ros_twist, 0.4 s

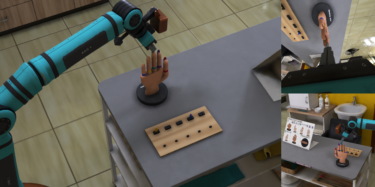R 668 372 259, 40 17 -90, -40 92 0, 0. Camera 501 -905 1480, 6 65 -75, 99 -13 -4

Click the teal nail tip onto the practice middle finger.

twist: {linear: {x: 0.000, y: 0.002, z: -0.023}, angular: {x: 0.00, y: 0.00, z: 0.00}}
gripper: {position: 0.000}
